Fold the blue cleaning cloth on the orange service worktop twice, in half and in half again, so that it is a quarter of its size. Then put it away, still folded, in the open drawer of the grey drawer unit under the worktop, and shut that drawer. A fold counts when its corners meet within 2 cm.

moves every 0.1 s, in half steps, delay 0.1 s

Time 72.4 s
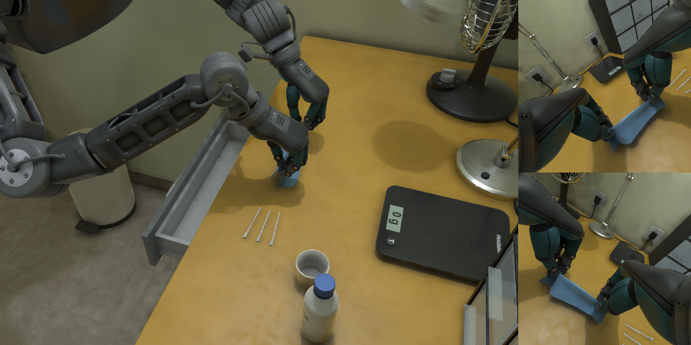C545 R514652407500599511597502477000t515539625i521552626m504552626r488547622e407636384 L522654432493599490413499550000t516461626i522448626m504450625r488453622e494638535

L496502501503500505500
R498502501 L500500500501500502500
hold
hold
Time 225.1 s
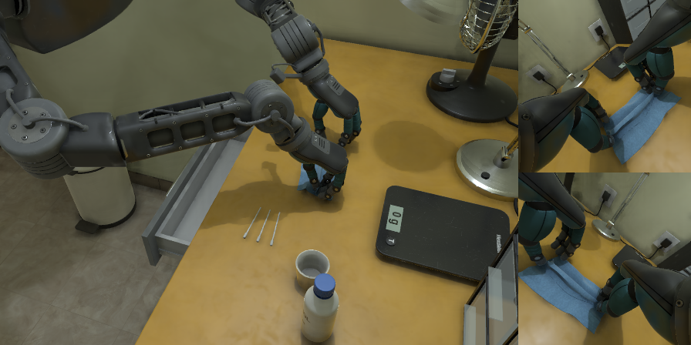C545 R532662401502600502599499489000t515537625i522550626m504549626r487547622e418616380 L538661431499600495412502547024t515473624i521433626m504434625r488435621e501628534

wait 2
L496502499
L495506497502500499500
L493508496
L495506497502500500500
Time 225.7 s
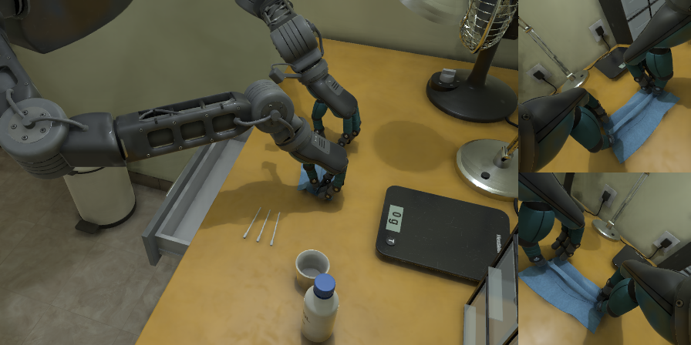C545 R532662401502600502599499489000t515537625i522550626m504549626r487547622e418616380 L538662431500600495411502546024t515472624i521433626m504434625r488434622e501628535

L496504499502500500500
hold
hold
L498500500
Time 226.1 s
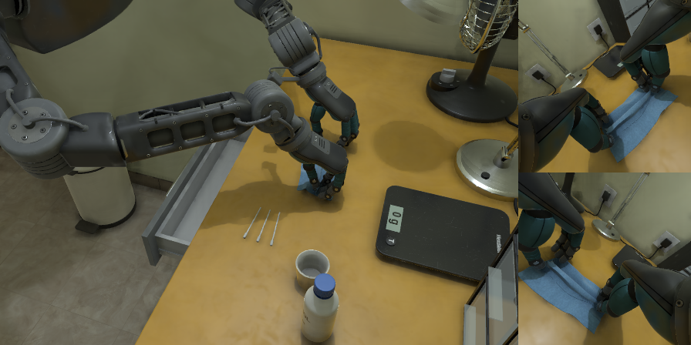C545 R532662401502600502599499489000t515537625i522550626m504549626r487547622e418616380 L537663431500600496411502546024t515472624i521433626m504434625r488434622e500628534

Lt500495500i500506500m500505500r500505500
hold
Lt500495500i500506500m500505500r500505500
Lt500496500i500506500m500505500r500505500
Lt500496500i500506500m500505500r500505500
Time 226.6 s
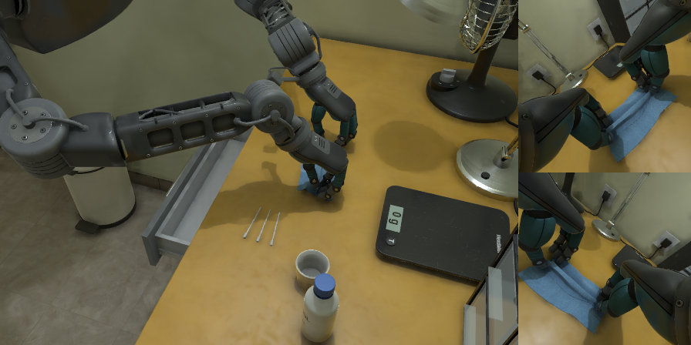C545 R532662401502600502599499489000t515537625i522550626m504549626r487547622e418616380 L537662430500600496411502546011t515467624i521441626m504440625r488440622e500628534

Lt500496500i500506500m500505500r500505500
L500502500t500496500i500506499m500505500r500505500
Lt500496500i500507499m500505500r500505500
L498504500t500496500i500506499m500505500r500505500
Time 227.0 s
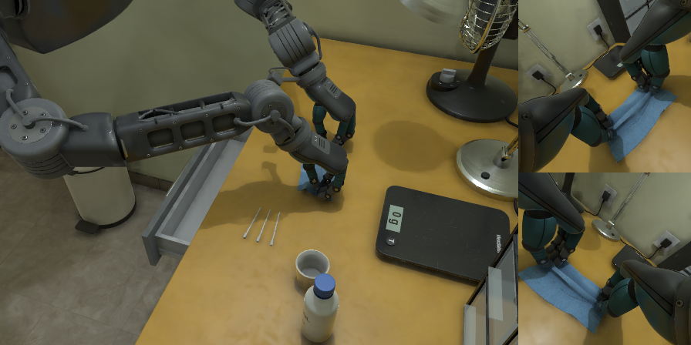C545 R532662401502600502599499489000t515537625i522550626m504549626r487547622e418616380 L537663430500600496411502546001t515463624i521447625m504446625r488445622e500628534

Lt500495500m500505500r500505500
Lt500493500i500505499m500506500r500505500
L500502502t500495499i500503499m500501499
Lt501490497i499507498m500503499
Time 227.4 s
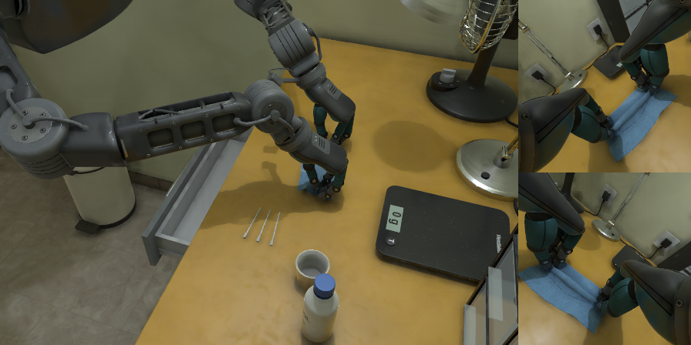C545 R532662401502600502599499489000t515537625i522550626m504549626r487547622e418616380 L537663430500600496411502546000t515463626i522448626m504451626r487451622e500628534

Lt501485495i499510497m501504498
Lt501483494i499510496
hold
hold
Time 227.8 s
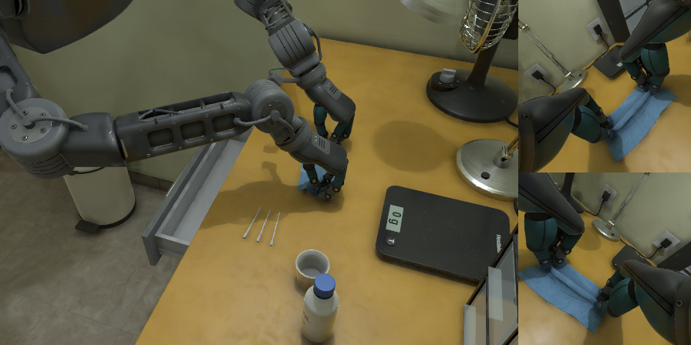C545 R532662401502600502599499489000t515537625i522550626m504549626r487547622e418616380 L537663430500600496411502546000t514463625i522450625m505454625r488453622e500628534

R496504501502498500500 L500496500500496502500
R498496501502494500500 L500490500500492502500
R500484502504492501500 L500482498500490502500
R501472502506494501500 L502474499500492502500
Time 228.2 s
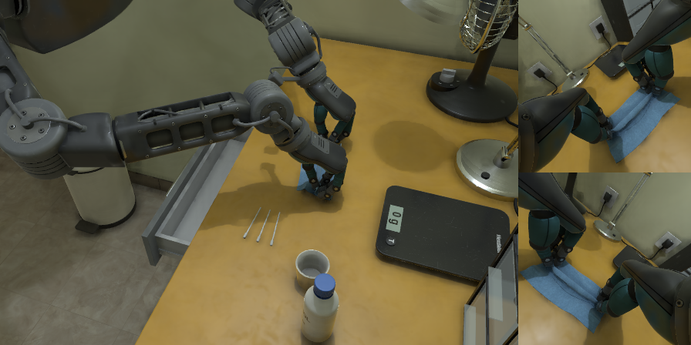C545 R531661401501600503600499491000t515538625i522550626m504549626r487547622e418616380 L537662430499600496410501543000t514463625i522450625m505454625r488453622e500628533

R506462501 L509464496
R508460500502500500500 L512460495500500502500
R508464500500502500500 L511464496500502502500
R506472499500504500500e508484500 L509474498500504500500
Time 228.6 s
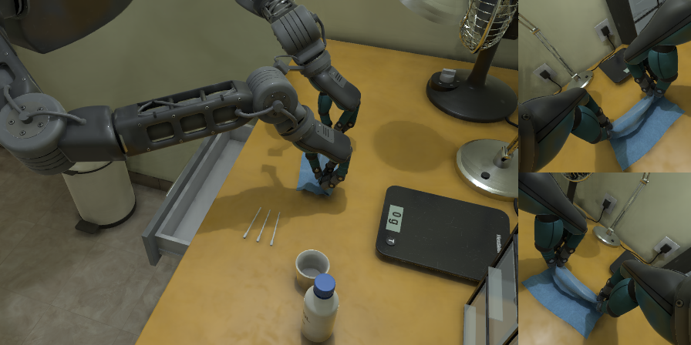C545 R533654401501600505600500493000t515538625i522550626m504549626r487547622e419614380 L539655430498600495409500541000t513462625i522451625m505454625r488453622e501626531

Re505484497 L504488499
R500496500
L500498500e503494503
R500500500
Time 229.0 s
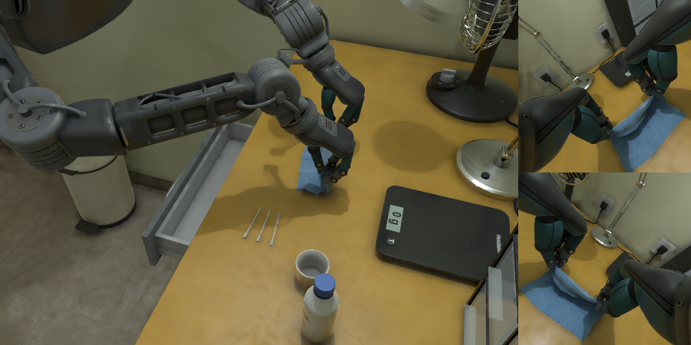C545 R533651401501600505600500491000t515538625i522550626m504549626r487547622e420611380 L540652429498600496409500542000t513462625i522451625m505454625r488453622e502624530

hold
hold
hold
R500494500 L502494499498500500500
R502486499500500498500 L504486499499500498500
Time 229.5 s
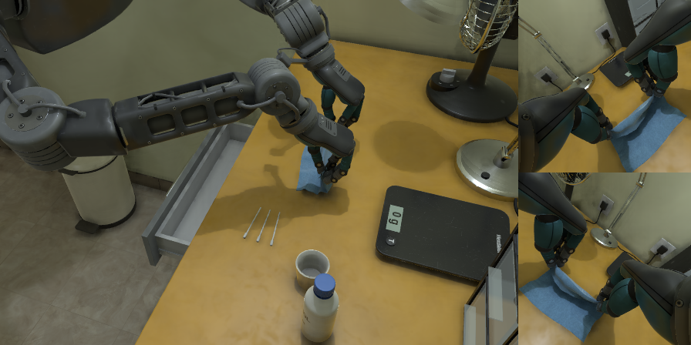C545 R533651401501600505600500491000t515538625i522550626m504549626r487547622e420611380 L540652429498600495409500542000t513462625i522451625m505454625r488453622e502623531

R507472497499502494500 L507472497497502495500
R507462496498502491500 L509462498497502493500
R509454498498502489500 L511454496496502491500
R509450496500502490500 L511452496496502491500
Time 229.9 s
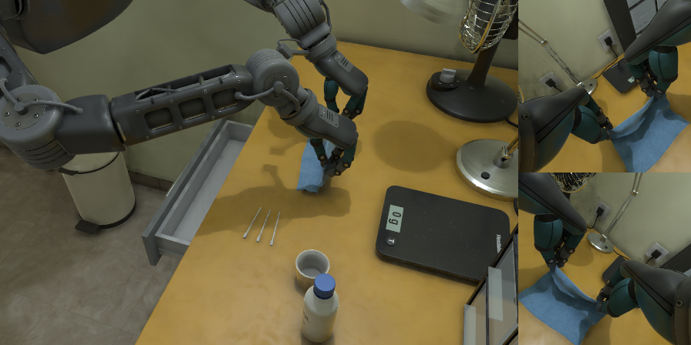C545 R534645401505600504599495490000t515538625i522550626m504549626r487547622e420610379 L542646429502600494410504543000t513462625i522451625m505454625r488453622e503622531

R509450496500502490500 L511450496494502490500
R509452496498502489500 L511452496494502490500
R509454498498502489500 L511454496495502488500
R509458498498502489500 L511458498496502491500
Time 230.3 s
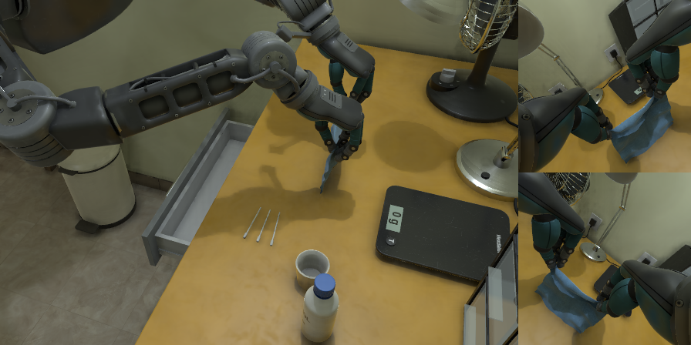C545 R537635400513599504599488489000t515538625i522550626m504549626r487547622e419607378 L544636428508599489411512544000t513462625i522451625m505454625r488453622e504619531

R507468497 L509468498497502493500
R504480499499502496500 L504480499499500496500
L502490499499500498500e503490503
R500498500500500498500
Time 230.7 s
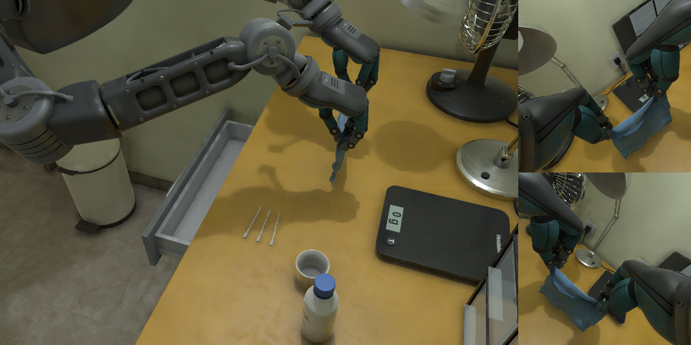C545 R538628400518598503598483488000t515538625i522550626m504549626r487547622e420605378 L546630427513598488412517544000t513462625i522451625m505454625r488453622e505616531

hold
hold
hold
hold
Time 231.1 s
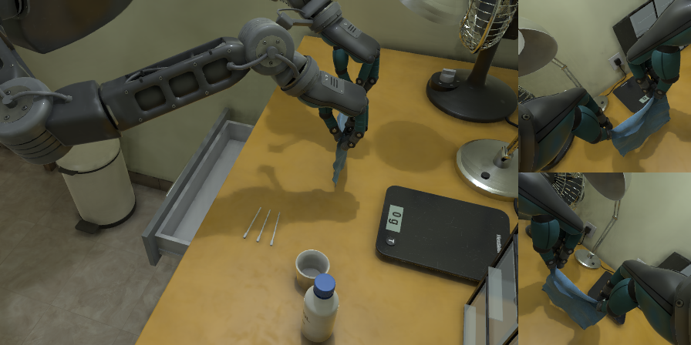C545 R538628400518598503598483488000t515538625i522550626m504549626r487547622e419605378 L546629427513598487412517545000t513462625i522451625m505454625r488453622e505615531

hold
hold
hold
hold
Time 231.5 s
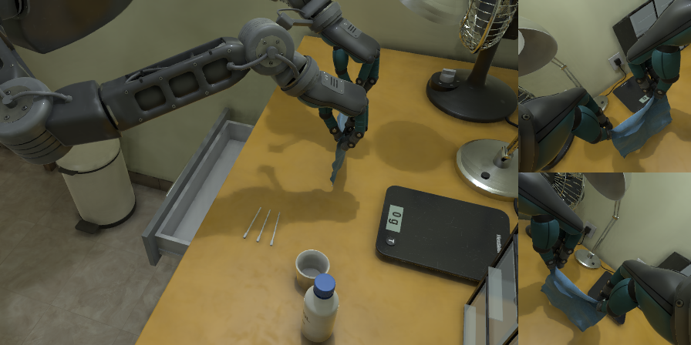C545 R538628400518598503598483488000t515538625i522550626m504549626r487547622e419605378 L546630427513598487412517545000t513462625i522451625m505454625r488453622e505615531

R493506503499500496500 L493506503499500496500
R485512505497500493500 L482512506497500493500
R469522509498500489500 L469522511496500491500
R460528513498500489500 L460528513494500490500
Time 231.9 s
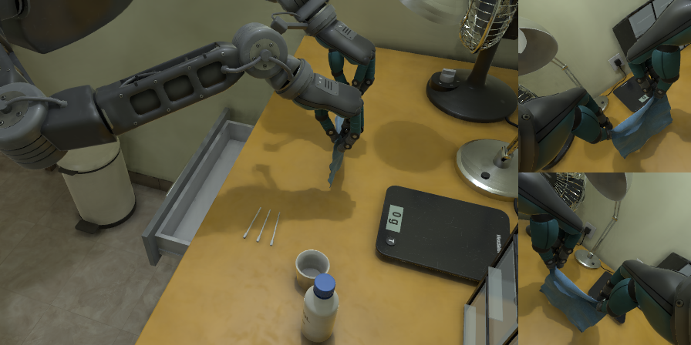C545 R536630400521598502597479488000t515538625i522550626m504549626r487547622e417607377 L544631428516598486413521544000t513462625i522451625m505454625r488453622e505617533

R451536517499500494500 L453536516t503484495
R448540521 L449542517
R446544518501500504500 L448544519501500502500
R447544516502500509500e464510485 L448544519504500507500
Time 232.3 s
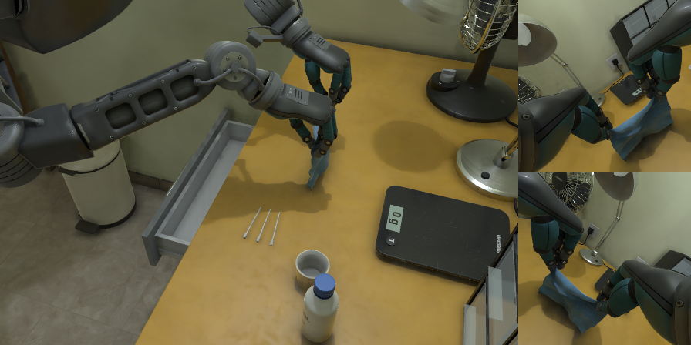C545 R526637404525597502596475488000t515538625i522550626m504549626r487547622e408612372 L534639431520597484414525544000t513462625i522451625m505454625r488453622e504623538

R451544517503500513500e472502487 L449546517507500512500
R453546518502500517500 L451546515508500516500
R457544517503500521500 L456544514510500519500e493512503
R459542517503500523500 L460540513510500519500e494510501
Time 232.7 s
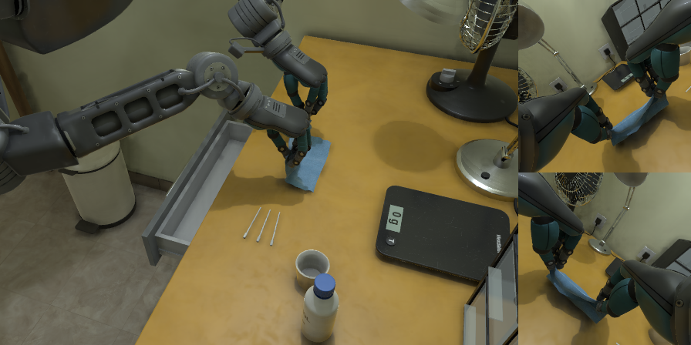C545 R515647407516599503598485487000t515538625i522550626m504549626r487547622e402614370 L523648435511599488412515545000t513462625i522451625m505454625r488453622e502629541

R464536514503500523500 L464538512511500521500e495510497
R469532511503500523500 L467534509511500523500
R475524509503498521500 L476524507510500519500
R484518507502498517500 L485516505507500514500
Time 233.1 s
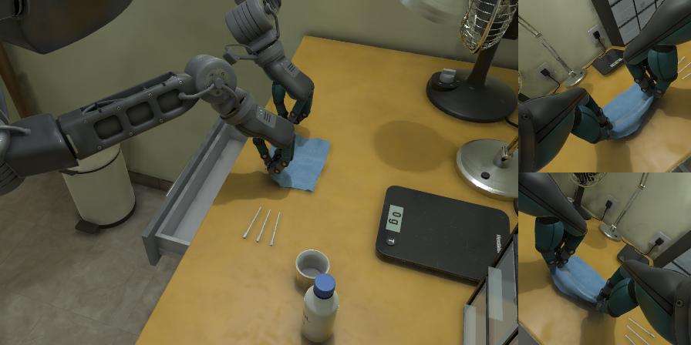C545 R507654410500600505599501487000t515538625i522550626m504549626r487547622e401615370 L515656438496600496411498545000t513462625i522451625m505454625r488453622e500631540

L491510502
R498504501 L498504501501500502500
hold
hold
R500498500 L500500500
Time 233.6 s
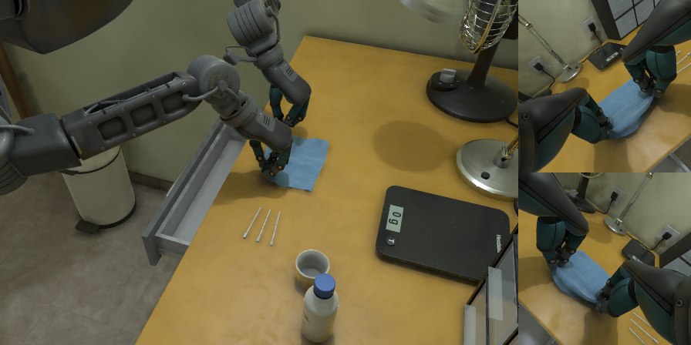C545 R506656411494600506599507488000t515538625i522550626m504549626r487547622e402615370 L514657438492600498411493545000t513462625i522451625m505454625r488453622e500632539

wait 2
R500508500 L500506500502502500500
R502514500498498500500 L502514499502502499500
R506520499495498497500 L507520497501502496500
R511520496493498494500 L511520496500502492500
